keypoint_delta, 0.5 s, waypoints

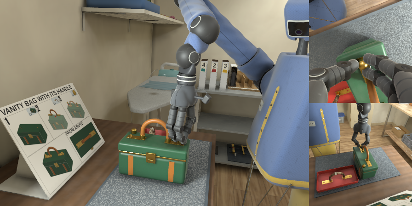R 108 333 791, 0 100 -1, -61 0 -79, 7, tips 0 -15 176, 15 14 177, -15 14 178. Camera 496, 1 27 96, 100 -5 0

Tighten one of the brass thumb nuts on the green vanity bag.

R500499499503501511495501493t500495501i500505501m500505500
